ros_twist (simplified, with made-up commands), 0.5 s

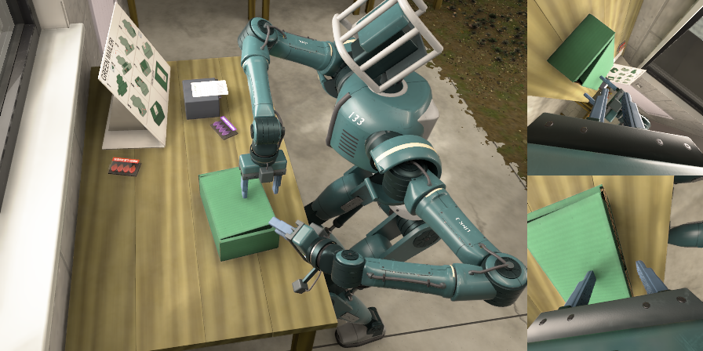R 367 99 104, 4 0 -100, -100 -7 -4, 73. L 360 278 177, 50 -82 -28, 45 -2 89, 25. Base. Camera 556 978 1111, -15 -67 -73, -98 19 3

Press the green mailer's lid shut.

right_twist: {linear: {x: -0.001, y: 0.000, z: -0.034}, angular: {x: 0.00, y: -0.01, z: 0.00}}
right_gripper: {position: 0.072}
left_twist: {linear: {x: 0.008, y: 0.017, z: 0.034}, angular: {x: 0.00, y: 0.00, z: 0.00}}
left_gripper: {position: 0.025}
cmd_vel: {linear: {x: 0.000, y: 0.000}, angular: {z: 0.000}}
